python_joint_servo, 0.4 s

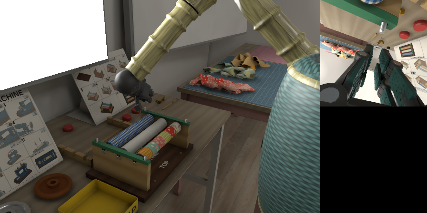R joints 136 -8 35 102 -71 -86 -31, 714 -52 926, 24 -81 -53, 96 29 0, 14. Torso joints 501. Base. Camera 19 851 1394, 52 -75 -41, -81 -59 4
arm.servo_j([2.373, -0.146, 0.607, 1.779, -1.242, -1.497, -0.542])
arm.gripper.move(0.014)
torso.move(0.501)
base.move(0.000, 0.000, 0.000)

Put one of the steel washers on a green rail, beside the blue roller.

arm.servo_j([2.372, -0.163, 0.618, 1.772, -1.227, -1.504, -0.536])
arm.gripper.move(0.012)
